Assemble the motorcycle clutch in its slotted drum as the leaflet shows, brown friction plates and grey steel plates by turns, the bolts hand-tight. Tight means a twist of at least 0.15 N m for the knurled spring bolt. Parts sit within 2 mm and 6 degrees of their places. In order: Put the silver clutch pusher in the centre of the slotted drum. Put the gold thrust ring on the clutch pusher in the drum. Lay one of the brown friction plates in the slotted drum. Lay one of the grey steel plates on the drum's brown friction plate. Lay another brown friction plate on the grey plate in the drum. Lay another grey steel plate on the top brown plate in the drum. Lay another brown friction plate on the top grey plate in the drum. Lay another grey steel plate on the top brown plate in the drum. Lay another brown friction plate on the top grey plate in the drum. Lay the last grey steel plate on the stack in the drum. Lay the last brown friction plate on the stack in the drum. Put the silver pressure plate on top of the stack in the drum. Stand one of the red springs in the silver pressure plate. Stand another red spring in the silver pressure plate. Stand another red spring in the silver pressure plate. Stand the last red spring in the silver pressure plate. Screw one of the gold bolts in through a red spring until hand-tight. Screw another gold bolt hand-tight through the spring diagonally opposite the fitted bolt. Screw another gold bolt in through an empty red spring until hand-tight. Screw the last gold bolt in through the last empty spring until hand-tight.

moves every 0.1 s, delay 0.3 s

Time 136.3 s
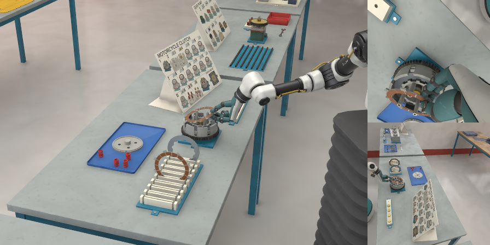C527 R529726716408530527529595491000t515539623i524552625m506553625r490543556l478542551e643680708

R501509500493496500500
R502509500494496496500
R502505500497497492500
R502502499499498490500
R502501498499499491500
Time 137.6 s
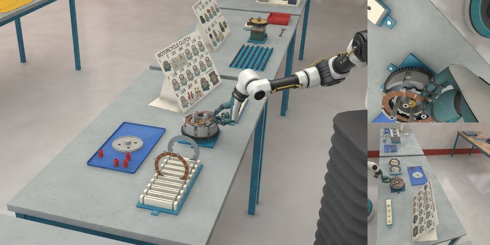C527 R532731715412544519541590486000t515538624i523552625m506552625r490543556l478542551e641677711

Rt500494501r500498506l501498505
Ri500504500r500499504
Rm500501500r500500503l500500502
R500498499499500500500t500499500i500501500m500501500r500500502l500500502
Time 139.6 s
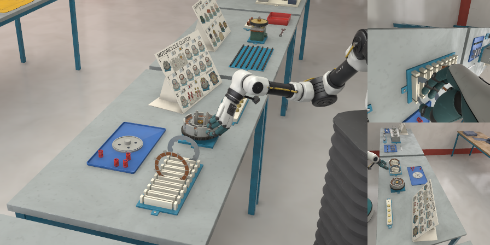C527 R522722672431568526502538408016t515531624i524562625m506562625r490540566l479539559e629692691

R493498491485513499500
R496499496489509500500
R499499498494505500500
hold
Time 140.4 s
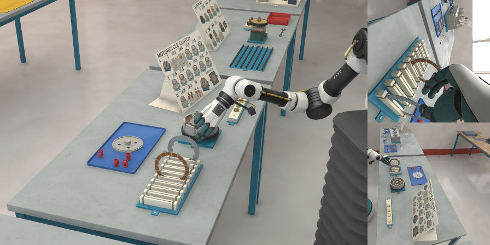C527 R514720659442580518470500404016t515531624i524562625m506562625r490540566l479539559e623697680

R484518505
R487515504
R493508502
hold
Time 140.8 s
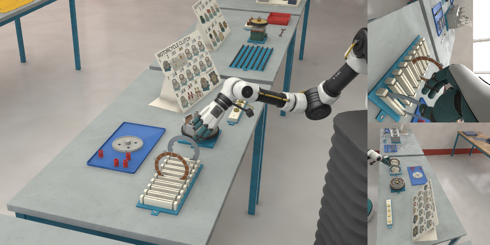C527 R511723660442579518471500404016t515531624i524562625m506562625r490540566l479539559e622697679

hold
R501498499
hold
Rt500504500i500496500m500495500
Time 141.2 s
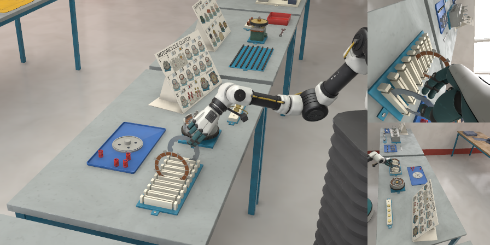C527 R507728662441579518471500404016t515531624i524562625m506562625r490540566l479539559e619697677

hold
Rt500504500i500495500m500495500
Rt500504500i500495500m500495500
Rt500504500i500495500m500495500
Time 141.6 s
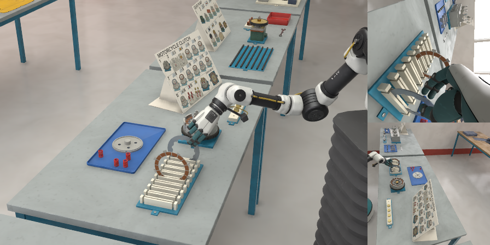C527 R508728662441579518471500404013t515533624i524561625m506560625r490540566l479539559e619697677

Rt500504500i500495500m500495500
Rt500504500i500495500m500496500
Rt500502500m500497500
Rt501507498i499497499m500497498r500500499
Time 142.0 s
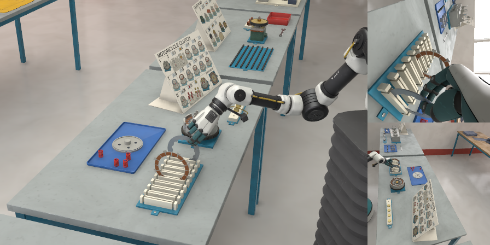C527 R507728662441579518471500404002t515537624i524555625m506554625r490540566l479539559e619697677

Rt502514494i498495497m499494496r500500497l500500498
Rt502520492i497492496m499492495
Rr500500497l501500497
Ri498491496m499491495r500500497
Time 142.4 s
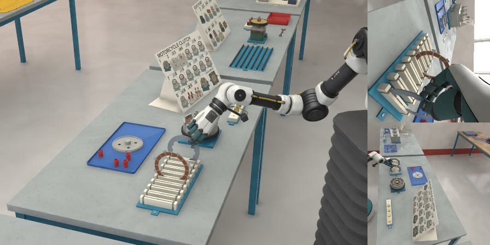C527 R508727661441579518471500404000t515538625i524552626m507552625r490540566l479539559e619697677

Rl501501497
Rr500500497
hold
Rr500500497l500500498
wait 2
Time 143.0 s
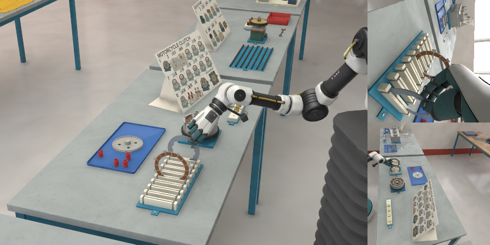C527 R507728662441579518471500404000t515540624i524552625m505552625r491540560l480540554e619697677

Rr499501498l500501498
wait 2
R501491499
R501477499r500502499l500501499
R501468499
R501467499501500500500
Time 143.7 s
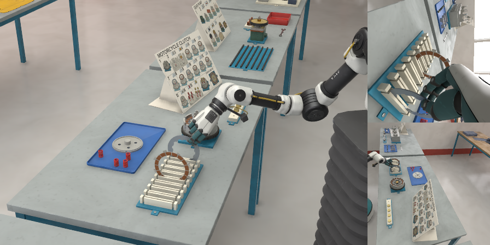C527 R507728661441579518471500404000t515540624i524552625m505552625r490541557l479541551e619697677

R501473499504498500500
R501480500507496501500
R501485501511494501500
R502486503514492501500
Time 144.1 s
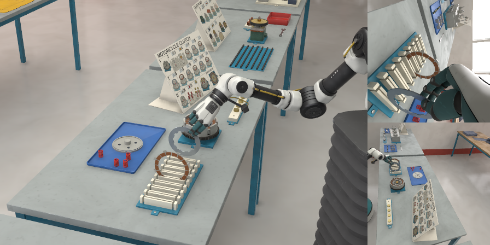C527 R507717661441579518472501404000t515540624i524552625m505552625r490542556l478542550e618695679

R502485505516491501500
R502486508517490502500
R502488512518490502500
R503490515518490502500
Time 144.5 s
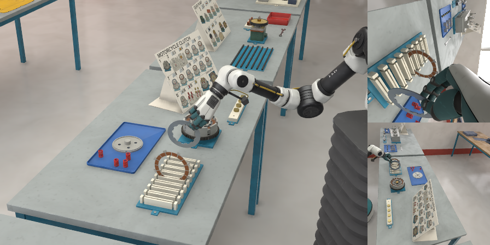C527 R508711663438575525480516403000t515540624i524552625m505552625r490543556l478542550e615694678

R503490519518489501500
R503492521519489501500
R504494524519489501500
R506496525518490502500
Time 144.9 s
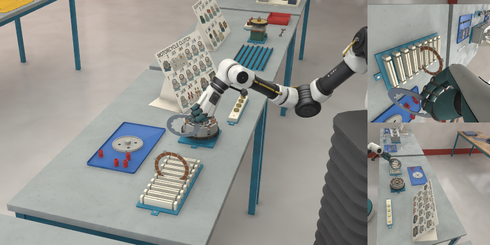C527 R508707668432566533493538408000t515540624i524552625m505552625r490543556l478542550e613693678

R508497528518490502500
R511499529518490502500t501518493
R515501531518490502500
R519503533518490502500
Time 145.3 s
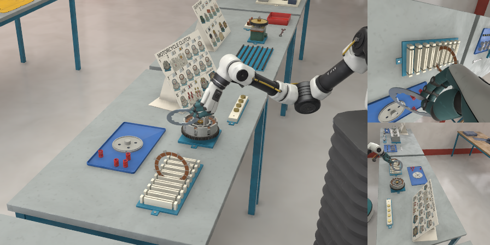C527 R509705678426556537505560420000t515540624i524552625m505552625r490543556l478542550e613692681

R522505535519490502500
R526507537519490502500
R527509537519490502500
R527510536518490502500
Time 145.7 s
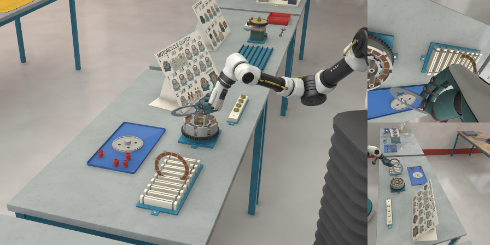C527 R514706691419544539513577438000t514540624i523552625m505552625r490543556l478542550e621689691

R525512532518490502500
R522514527518490502500
R517516521517490502500
R513516515517491501500
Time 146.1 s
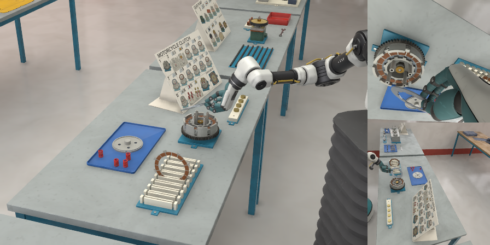C527 R524710706413532537517591462000t514540624i523552625m505552625r490543556l478542550e635678709

R508515509514492501500
R504512504511494501500
R502507502507497501500
R501503500
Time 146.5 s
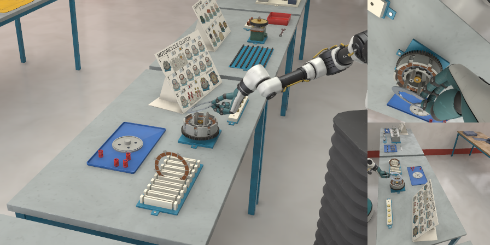C527 R530716714408522531519597486000t514540624i523552625m505552625r490543556l478542550e644668716

hold
R499499499500500500500
hold
hold
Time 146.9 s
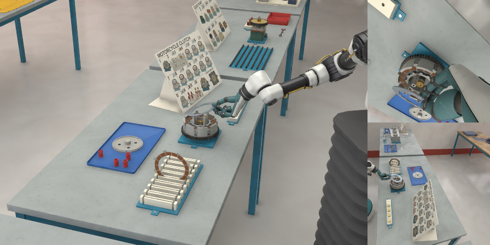C527 R531719715406519529518598494000t514540624i523552625m505552625r490543556l478542550e647674713

R499502500501499504500
R498507500502499508500
R498514500502499506500t501519492m500492496
R498517499500499502500
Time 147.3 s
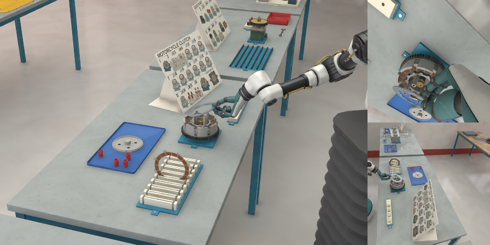C527 R531719715406519529518598495000t514540624i523552625m505552625r490543556l478542550e647674713

R498517499499499497500
R499516499498500494500
R499511499498500492500
R500505499497500490500
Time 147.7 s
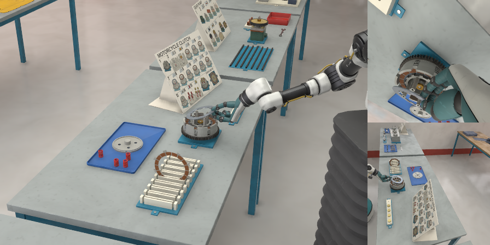C527 R530725716405513528512599496000t514540624i523552625m505552625r490543556l478542550e649681708

R501501500496500487500
R501500499495500485500
R500500499495500487500
R500500499496500490500
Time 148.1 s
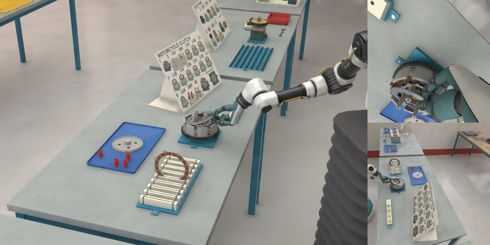C527 R530729716407525527524597492000t514540624i523552625m505552625r490543556l478542550e646684705

R500500499498500494500
hold
hold
hold
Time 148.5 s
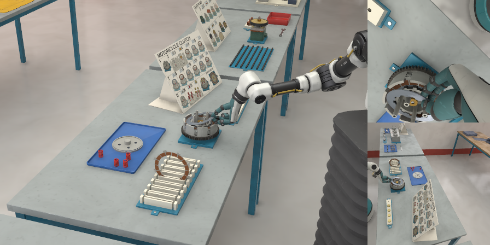C527 R530730716412541525539591487000t514540624i523552625m505552625r490543556l478542550e641681707

Rt500510496i499496498m500496498
R500499499t500499500i500499500m500499500
Rt500498500i500502500m500502500
Rt500496500i500504500m500505500
Rt500495500i501507500m500509500r500499502l500499501
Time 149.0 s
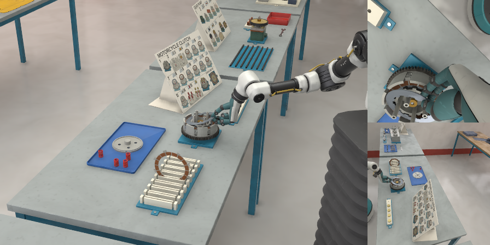C527 R530731716413542525540591487000t514540624i524552625m505552625r490543556l478542550e640681706

Rt500495500i500506500m500511501r500498506l500498505
Rt501498500m501512502r500499505l500499504
Rm501513503r500499503l501498504
R501500499m501513503r500500502l501499504
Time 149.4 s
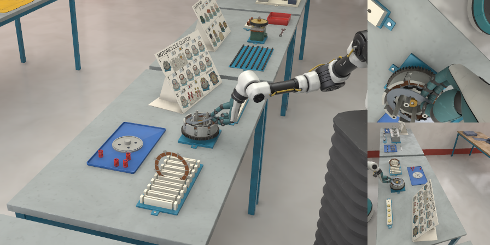C527 R530730716413542525540591487003t514536624i524556625m505552623r490542556l478542551e639681706

Rm501514504r500500502l501499504
R502500499m501514504r500500502l500500504
R503501499m502514505r500500502l500500502
R505502498r500500502
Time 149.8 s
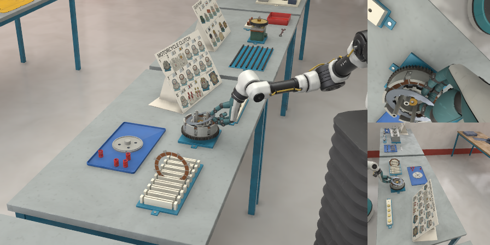C527 R530730716412542525540591487009t515533624i524560625m506556622r490541561l479539556e639681707

R507504498r500500502
R507505497m501509503r500500502
R509506496m500508503
R510506496
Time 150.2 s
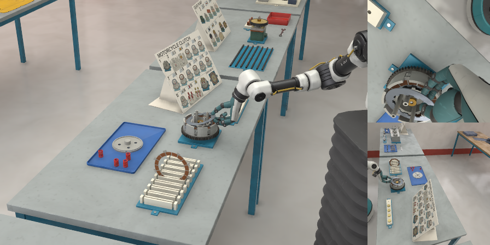C527 R531730715413542525540591487013t515533624i524560625m507562625r490541564l479539559e640680708

R512507496m500507503
R510504496m500504502
R509501495m499493498
R508500495m499492498
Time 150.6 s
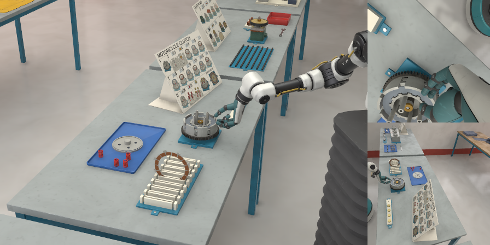C527 R535732714413542525540591487013t515533624i524560625m507564626r490541566l479539559e643679709

Rm500493498
hold
hold
hold
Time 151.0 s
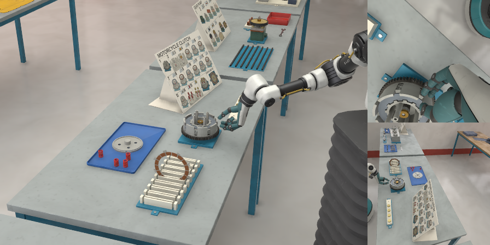C527 R538733713413542525540591487013t515533624i524560625m506564626r490541566l479539559e647678710

hold
R499496495495504499500t500498501i500502501m500502500
R499493489490508498500
R497488476484512497500t500498500i500502500
R496486463479514496500
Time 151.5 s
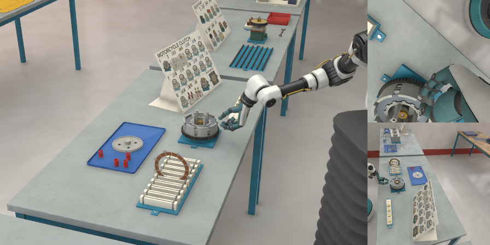C527 R539733713413542525540591486012t515533624i524560625m507561626r490541566l479539559e647678710

R495483450476515496500
R494481442475516496500
R489481438475516496500
R484481437476517496500
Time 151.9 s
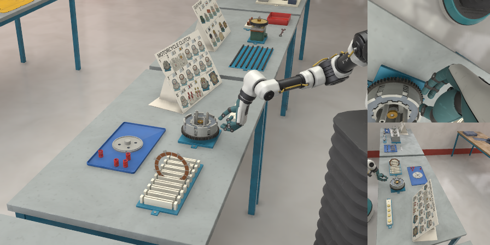C527 R538730703419552528539583459016t515531624i524562625m507563626r490541566l479539559e643677711

R478483437477517495500
R472484439479518495500
R467486442481519494500
R463487444482520494500
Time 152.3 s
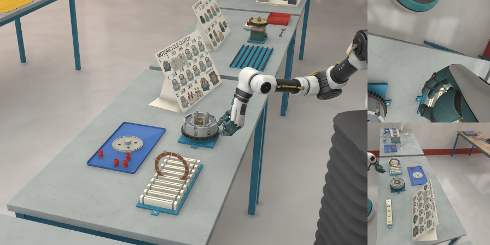C527 R534723679429565526530562427016t515531624i524562625m507563626r490541566l479539559e636687700

R461488446483520494500
R459489448483520493500
R458489449483520493500
R459490452483520493500
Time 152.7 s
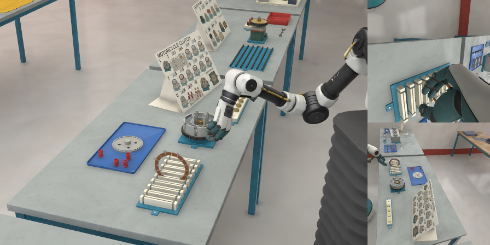C527 R521719656441577524512538408016t515531624i524562625m507563626r490541566l479539559e619698674

R464491458483520494500
R471494467485518495500
R481497479488514497500
R490499490491510498500
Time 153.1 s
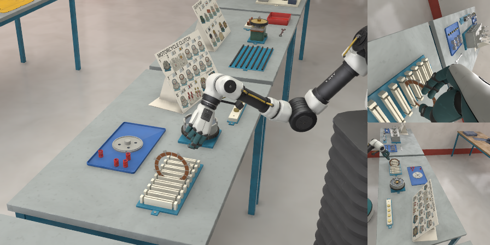C527 R505716636456588519489515402016t515531624i524562625m507563626r490541566l479539559e602694652

R497499497494506500500
hold
R501499500
hold
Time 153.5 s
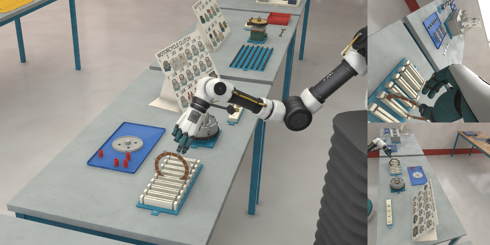C527 R498715628464592512472501404016t515531624i524562625m507563626r490541566l479539559e596690645

hold
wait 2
R502498500
R503498500
hold
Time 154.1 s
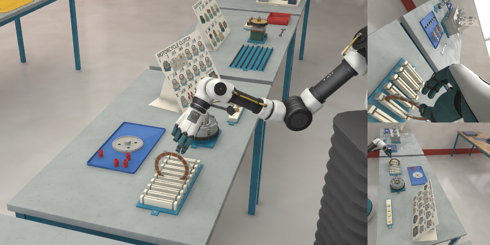C527 R498715628463592511471500404016t515531624i524562625m507563626r490541566l479539559e596690646

hold
hold
R495508502
R490517503501500499500
R489521504
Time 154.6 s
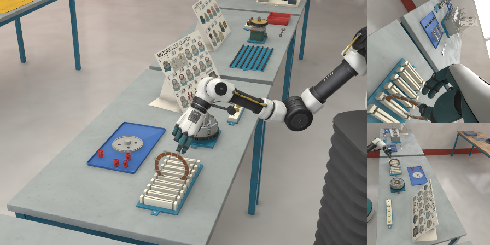C527 R499715629463592511471500404016t515531624i524562625m507563626r490541566l479539559e597691646

R492517502
R496510501500500501500
hold
hold
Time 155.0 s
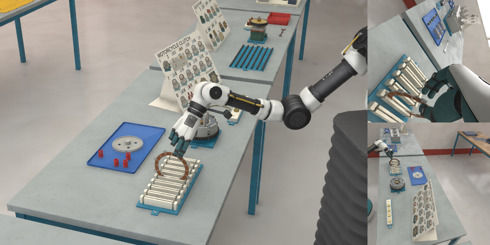C527 R495721630464593512471501404016t515531624i524562625m507563626r490541566l479539559e594689646

hold
hold
hold
hold
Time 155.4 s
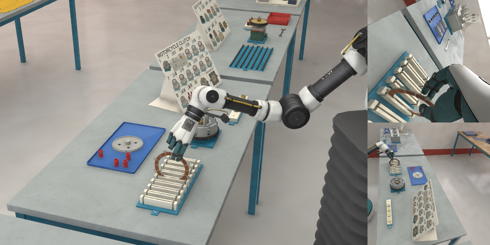C527 R494724630464592511471500404016t515531624i524562625m507563626r490541566l479539559e594688646

R501498498
hold
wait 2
Rt500505500i500496500m500494499
hold
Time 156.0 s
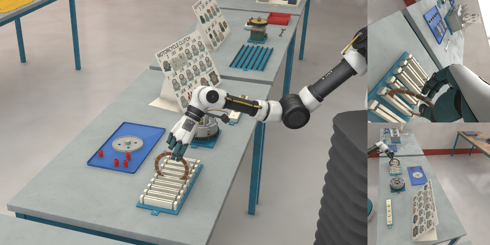C527 R494724630464592511471500404016t515531624i524562625m507563626r490541566l479539559e594688646

Ri500496500m500495500
Rt500504500i500495500m500496500
Rt500504500m500496500
Ri500495500m500495500
Rt500504500i500495500m500495500
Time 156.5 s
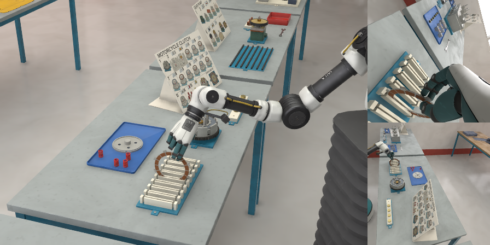C527 R494724630464592511471500404007t515536624i524558625m507557625r490541566l479539559e594688646

Rt500503499i500499499m499499499
Rt501510496i499497498m499497497r500500498l500500499
Rt502516493i498495497m499494496r500500497l501500497
Rt502517493i498493497m499492496
